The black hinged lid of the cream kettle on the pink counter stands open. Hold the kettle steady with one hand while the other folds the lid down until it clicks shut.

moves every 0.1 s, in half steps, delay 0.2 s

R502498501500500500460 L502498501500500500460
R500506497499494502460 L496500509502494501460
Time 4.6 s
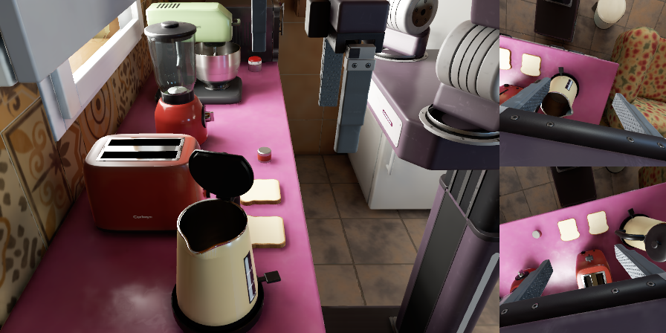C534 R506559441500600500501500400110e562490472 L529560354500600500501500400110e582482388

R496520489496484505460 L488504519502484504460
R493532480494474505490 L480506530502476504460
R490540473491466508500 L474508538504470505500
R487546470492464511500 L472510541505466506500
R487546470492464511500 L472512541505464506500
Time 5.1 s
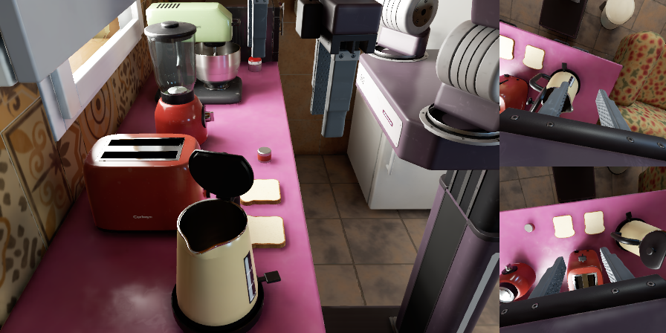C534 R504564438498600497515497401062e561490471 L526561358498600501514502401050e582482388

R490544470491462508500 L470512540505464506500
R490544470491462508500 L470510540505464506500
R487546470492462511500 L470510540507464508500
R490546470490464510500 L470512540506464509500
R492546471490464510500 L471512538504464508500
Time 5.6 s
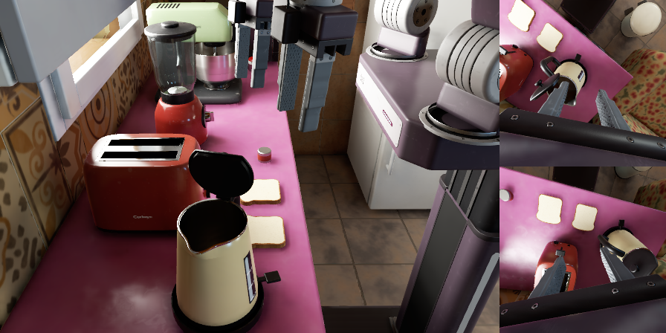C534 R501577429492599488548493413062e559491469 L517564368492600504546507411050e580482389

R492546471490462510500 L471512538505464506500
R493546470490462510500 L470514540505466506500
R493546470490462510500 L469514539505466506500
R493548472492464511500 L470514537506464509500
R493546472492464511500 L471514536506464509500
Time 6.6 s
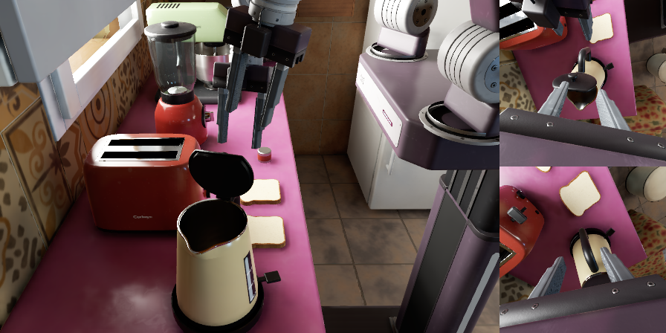C534 R496603413491594466594496465062e548502463 L500574387478598502589521459050e575483392

R499530484492476507500 L486520515504478505500
R502518491496486505500 L494514508502486504500
R502506497498494503500
R503498500
hold
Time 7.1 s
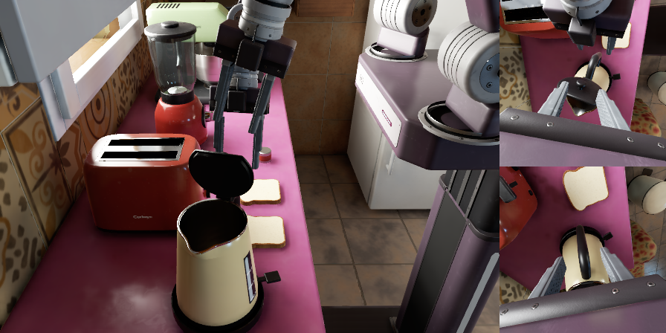C534 R495612408495592460599500486062e542509460 L496579391474597500594525479050e571484394

hold
hold
hold
R503498502 L503498502
hold
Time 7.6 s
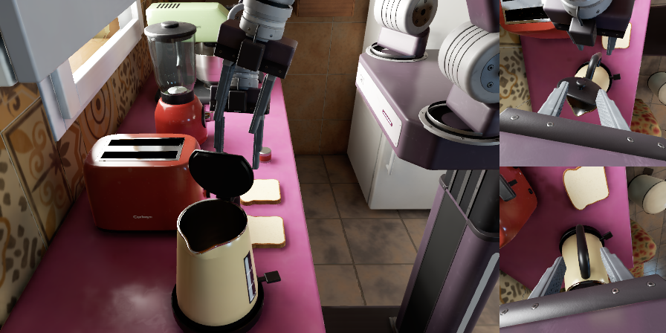C534 R495611408494591460599500486062e542509460 L496579391474597500594525478050e571484394

L503496502
hold
hold
hold
R500522493 L497518500
R499548482 L493538500
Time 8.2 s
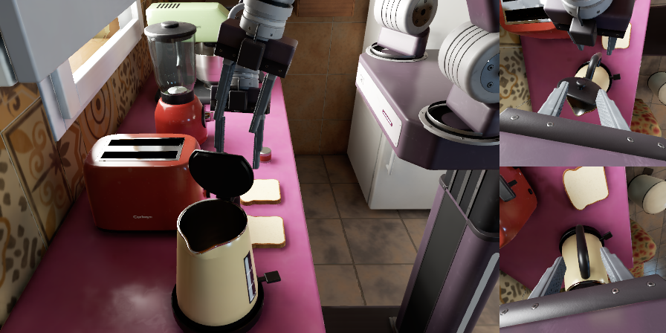C534 R495611408494591460599500486062e542509460 L496579391474597500594525478050e571484394

R496566472 L487552498
R494572468500500500500 L482558497499498502500
R496570469 L485556496
R498558476 L491546498
R500542483 L496530499
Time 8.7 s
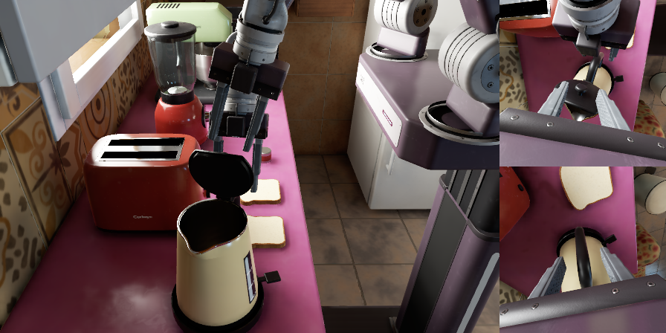C534 R494624403495591460599500487062e538519455 L493589390474597499594525479050e563487393

R503526490 L497518500
R502512494 L499508502
hold
hold
hold
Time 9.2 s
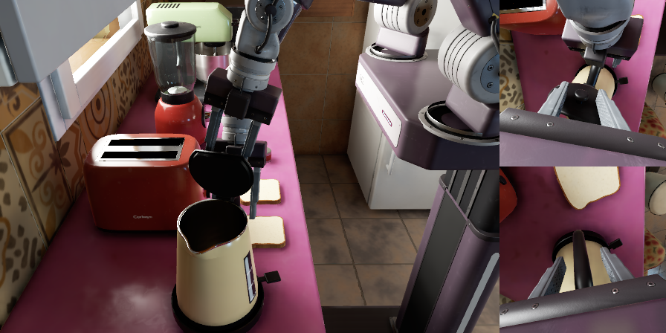C534 R494635398495591460599500487062e536528451 L491597389474596499594526479050e557490393

hold
hold
L505498504
hold
L502498504
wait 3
R503498502500500500460 L502498501500500500469
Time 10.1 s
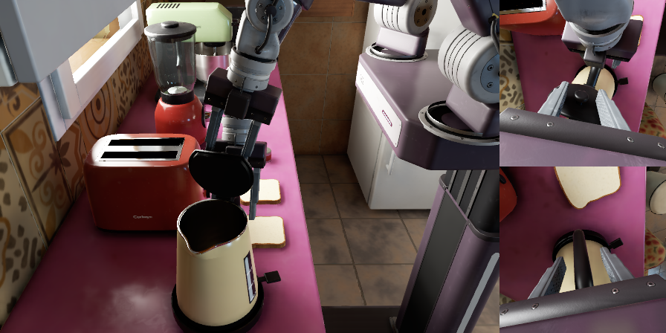C534 R494635398495591460599500486062e536528451 L491597390473596499594526479050e557490393

R503498502500500500460
R502498501500500500460
R502498501500500500476
L504498501
hold
hold
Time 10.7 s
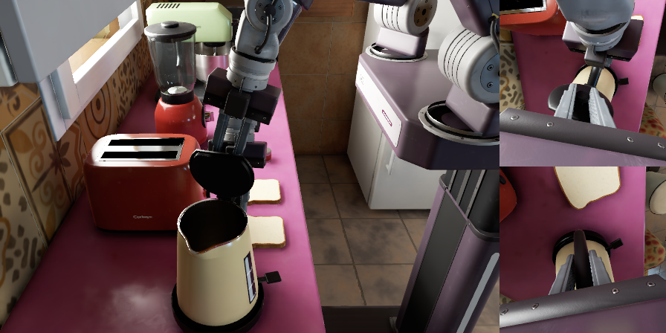C534 R494635398495591460599500486024e536528451 L490597390473596499594526479023e557490393

hold
L502498491504498498500
L498496479508494496500
L495500466513490492500
L493504460518490489500
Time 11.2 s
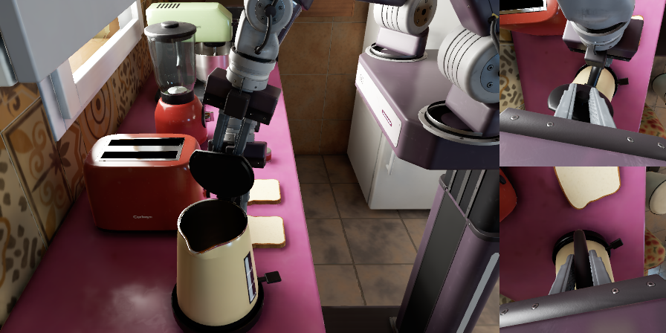C534 R494635398495591460599500486024e536528451 L490597389474597500595526480023e557490392

L492510457521490488500
L492516457521490488500
L493522460520490487500
L493526462518492486500
L495530466518494483500
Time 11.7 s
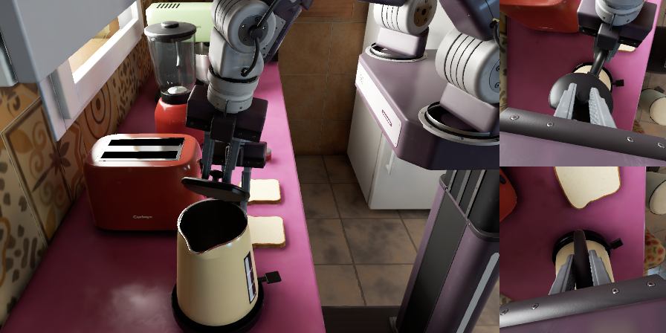C534 R494635398495591460599500487024e536528451 L488599379483597515598518492024e550496383

L496534472518494483500
L498532479515496486500
L499526484510498490500
L500518490508498493500
L502512494504498495500
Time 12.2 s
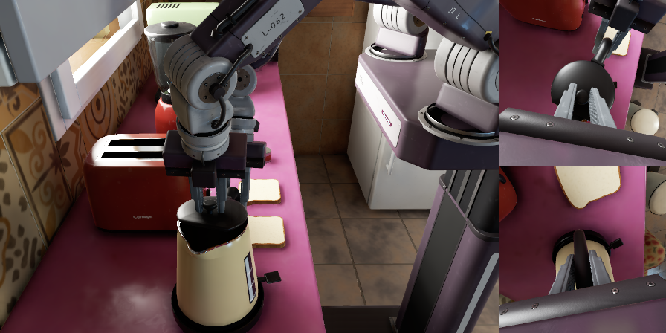C534 R494635398495591460599500487024e536528451 L486608371497595531600503500024e539511372

hold
hold
R502498504
hold
hold
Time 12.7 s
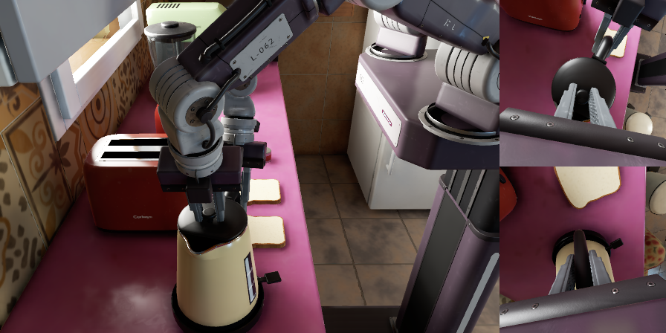C534 R494635398495591460599500486024e536528451 L486610370501594535600499500023e536516369

R502498501 L502498501500500500500
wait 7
R502498501500500500538 L503498502500500500527
hold
hold
hold
hold
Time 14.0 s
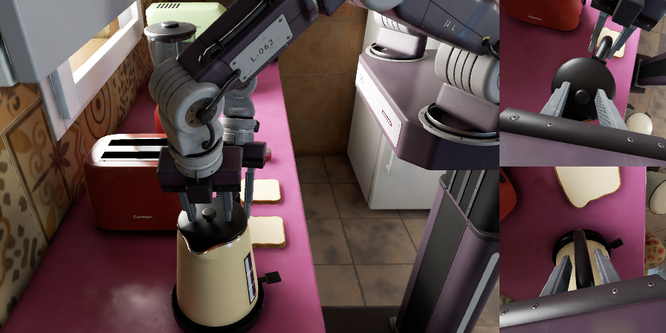C534 R493635398495591460599500486056e536528451 L486610370501594535600499501051e536516369

hold
R502492507 L502492501
R505470516 L505476494
R508444529 L510456487499500502500
R513422542 L520434490
R517406550 L532420497
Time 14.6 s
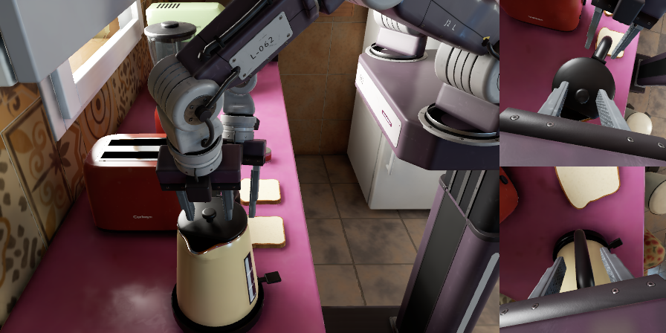C534 R494633399495591460599500486062e536526452 L486609369501594535600499500050e537515369

R521402556 L542416501
R524408555 L546422505
R521426546 L541440505
R518450533 L532460504
R508476519 L516480502
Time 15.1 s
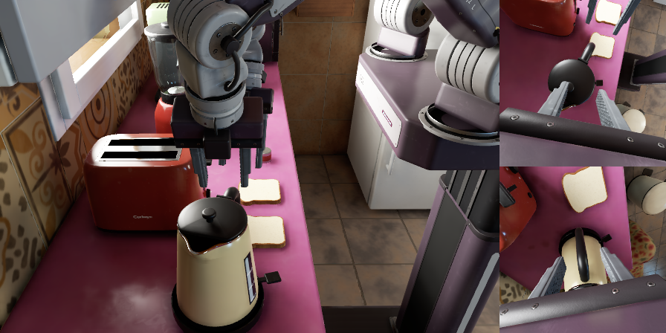C534 R497610411494591459599500486062e544506462 L494589368500594535600500501050e547502371

hold
R502498501
hold
L505498504
hold
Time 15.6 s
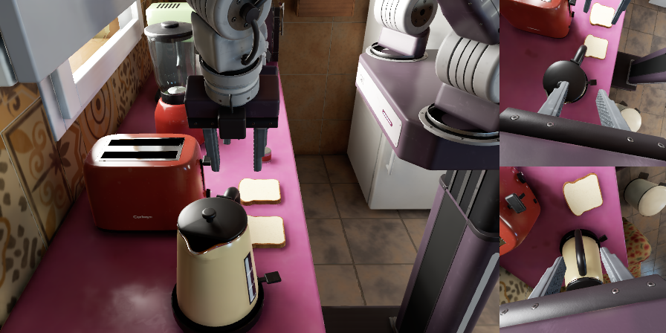C534 R499603415495591460599500486062e547501466 L497584368500594535600500501050e551499372

hold
R505498504
hold
hold
hold
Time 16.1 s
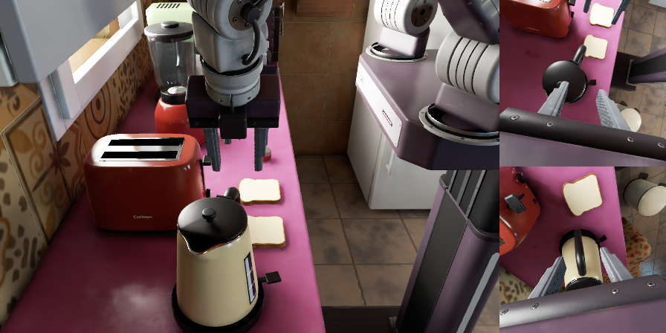C534 R500603416495591460599500486062e548501466 L498584368500594535600500500050e551499372

hold
hold
hold
hold
hold
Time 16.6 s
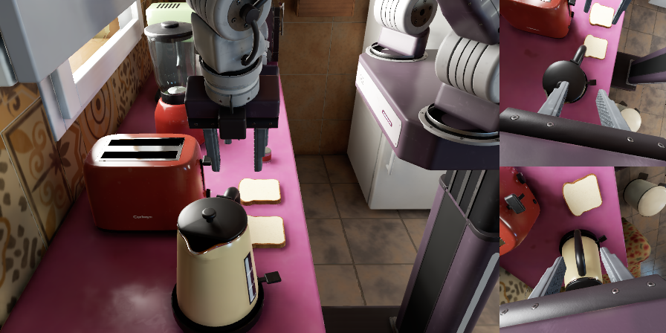C534 R500603416495591460599500486062e548501466 L497584368500594535600499500050e551499372

hold
hold
hold
hold
hold
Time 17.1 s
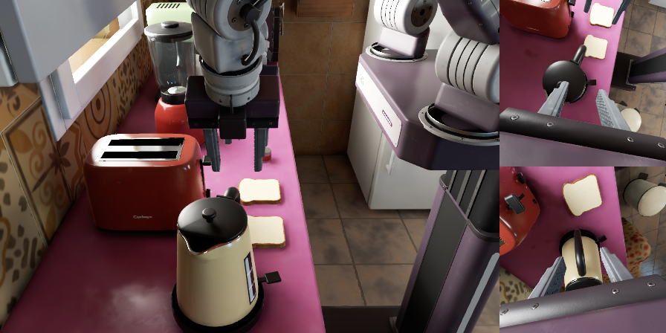C534 R500603416495591460599500486062e548501466 L497584368500594535600499500050e551499372

done
